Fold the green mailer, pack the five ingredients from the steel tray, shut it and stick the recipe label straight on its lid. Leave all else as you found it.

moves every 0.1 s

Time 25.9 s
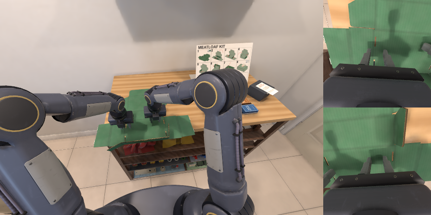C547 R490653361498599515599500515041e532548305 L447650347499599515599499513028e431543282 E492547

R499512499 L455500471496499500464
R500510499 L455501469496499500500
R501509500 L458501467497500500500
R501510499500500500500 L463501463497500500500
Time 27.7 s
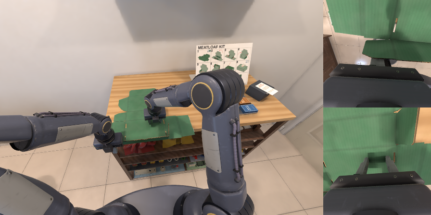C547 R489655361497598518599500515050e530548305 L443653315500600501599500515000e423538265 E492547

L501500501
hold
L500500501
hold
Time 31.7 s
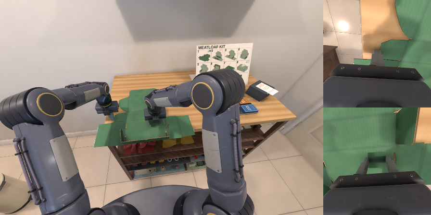C547 R490655361497598518599500515050e531548305 L424656368499600500599501516000e422559299 E492547

L509494500
L510490500
L511489501
L512488501
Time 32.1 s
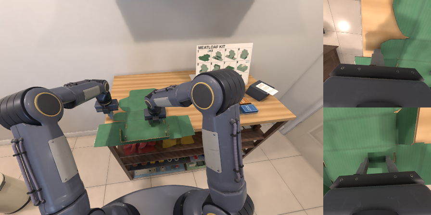C547 R490655361497598518599500515050e531548305 L425652368498600500599502516000e423558298 E492547

L513488501
L515488501
L514490501
L503500499
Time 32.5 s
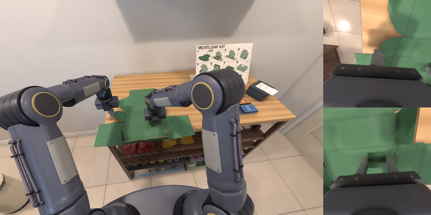C547 R489655361497598518599500515050e531548305 L426647368498600500599502516000e424556297 E492547

L491512498
R501511499 L490520498
L496520499
L505512499
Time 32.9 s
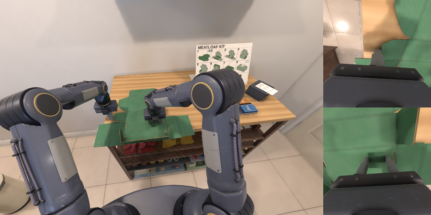C547 R489655361497598518599500515050e530548305 L423655367500600500599500515000e422558299 E492547

L510502500
L511493501
L512486501
L515482501
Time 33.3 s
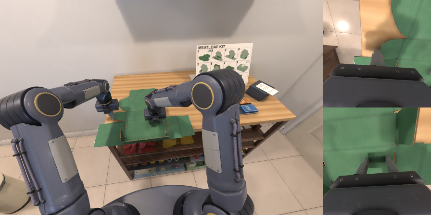C547 R490655361497598518599500515050e531548305 L426652368499600500599501516000e423557298 E492547

L519482502
L529481503
L539481504
L545489505
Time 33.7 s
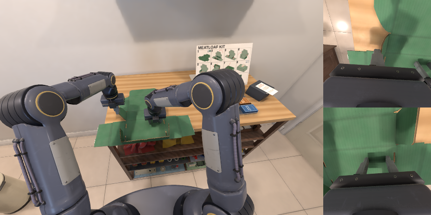C547 R489655361497598518599500515050e530548305 L437643369500600500599500515000e427555297 E492547

L540496506
L535501505
L531506504
L524512503e508507509
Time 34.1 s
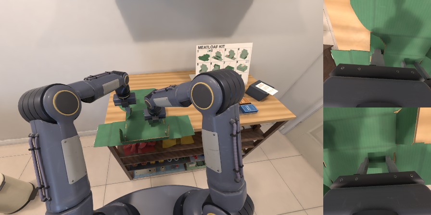C547 R489655361497598518599500515050e530548305 L451645372500600500599500516000e434556301 E492547

L520516502
L514517501
L509514500
L505512500
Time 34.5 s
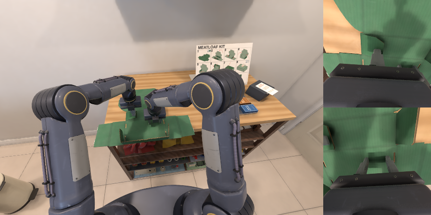C547 R489655361497598518599500515050e530548305 L457652372500600501599500516000e437559304 E492547

L502509500
L501505500
hold
hold
L494488499500501500500
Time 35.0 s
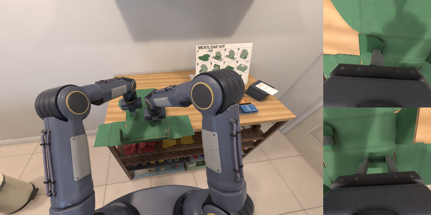C547 R489655361497598518599500515050e530548305 L457653373500600501599500516000e437560305 E492547

L489475498500505500540
L489474498499520499540
L492481499498536498540
L492483499498544498540
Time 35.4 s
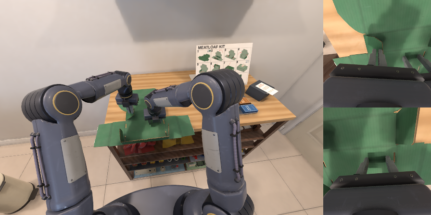C547 R489655361497598518599500515050e530548305 L453644372502600499599498485013e432558302 E492547

L493484499499544498540
L492485498499544498540
L490486497498544498540
L489486495498545498540
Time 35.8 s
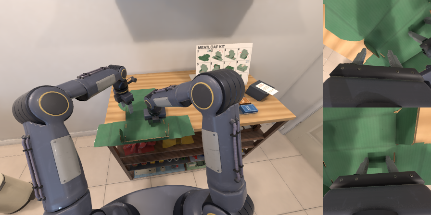C547 R489655361497598518599500515050e530548305 L449637371503600495568495427071e427559301 E492547

L488490494499544498537
L489503494499537499500
L490517495499528499500
L495525497499515499500
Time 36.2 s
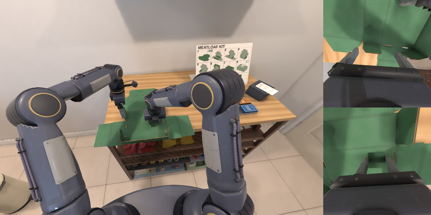C547 R489655361497598518599500515050e530548305 L444638369502600492519492402108e422561301 E492547

L498525499
L501516499
L500505499
hold
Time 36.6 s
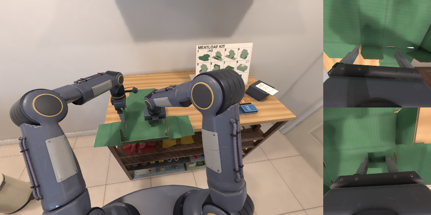C547 R489655361497598518599500515050e530548305 L444646369502600492515491402108e421563303 E492547

hold
L501499495
L502499491
L502495489
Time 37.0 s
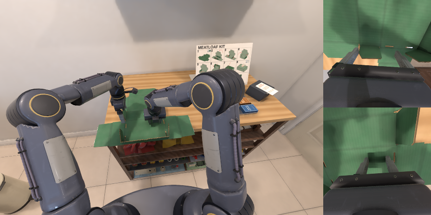C547 R489655361497598518599500515050e530548305 L444645367502600492516492402109e420562301 E492547

L502490488
L503488486
L503489484
L503490481
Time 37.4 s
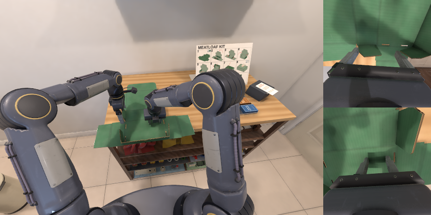C547 R489655361497598517599500516050e530548305 L445640363501600494516494401109e420557296 E492547

L504491478
L505493477
L504496477
L504499476
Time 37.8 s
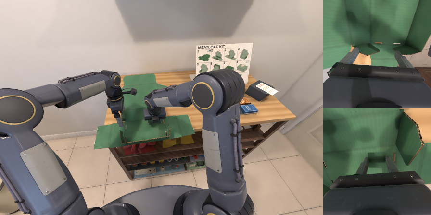C547 R489655361497598517599500516050e530548305 L446636355501600495516494401109e419552289 E492547

L504501477
L503504479
L503507481
L502508484
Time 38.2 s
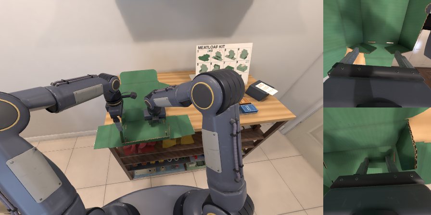C547 R489655361497598517599500516050e530548305 L447635348501600495515495401108e418548284 E492547

L502509487497500500500
L501511492501500501500
L500512495504500501460
L500511497502500500460
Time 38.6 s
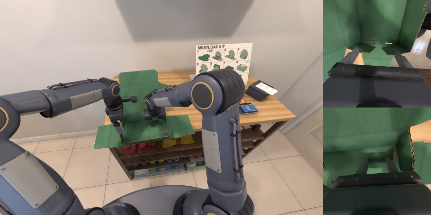C547 R489655361497598518599500516050e530548306 L447636346500600501515501401107e418546280 E492547

L500510497499500499460
hold
L501508497498500500465
hold
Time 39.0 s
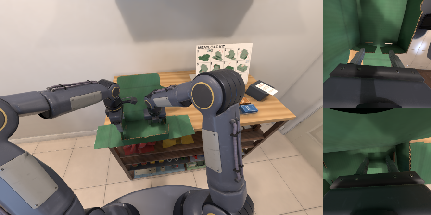C547 R489655361497598517599500516050e530548305 L448638345500600501515501401065e418546280 E492547

hold
L500502499
R502508500
R502495500 L500504499
R502479500500501500460 L500505499
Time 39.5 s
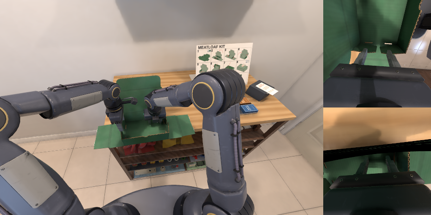C547 R489655361497599517599500516050e531547305 L448638344500600501515501401058e418546280 E492547

R500460500501501500460 L500506499
R500451499500500501460
R505451496500500503500
R514458493499500506460
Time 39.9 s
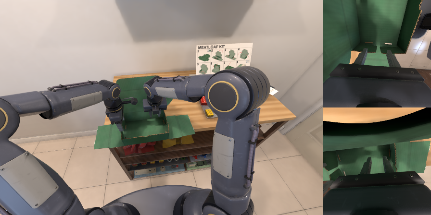C547 R490636360495598518599502515026e538542297 L448638344500600501515501401058e418546280 E492547

R527473487499500508500
R538490482499500509500
R543498480499500509500
R544499480499500509500
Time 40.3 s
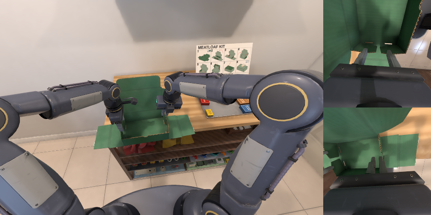C547 R505628354482597516598515515010e556537287 L448638345500600501515501401058e418546280 E492547

R545500480499501510500
R544503482499501509500
R544509486499500509500
R543514491499500509500
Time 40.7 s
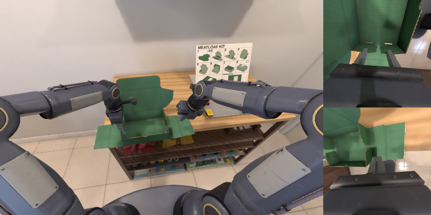C547 R525630347468594515594530514000e570537275 L447638345500600501515501401058e418546280 E492547

R544518494499500509500
R544520496500500509500
R544522497500500509500
R541524497499500508500
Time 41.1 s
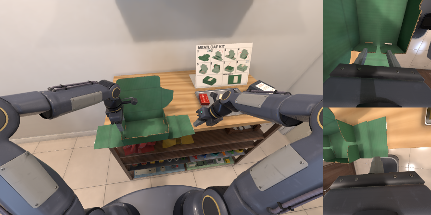C547 R544639345455588515589543513000e574538276 L447638345500600501515501401058e417546280 E492547

R531530498
R520533499500499501500
R510522498
R503507499
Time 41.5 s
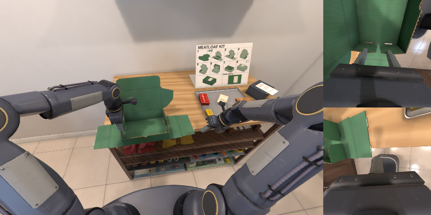C547 R554651345451586513587547514000e576542285 L447638344500600501515501401058e417546280 E492547

hold
hold
hold
hold
R499499498
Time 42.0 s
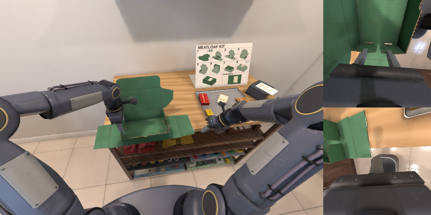C547 R554651345451586513587547514000e576542285 L447638345500600501515501401058e417546280 E492547

hold
R500499499
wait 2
R492511501
R485523503500499500500
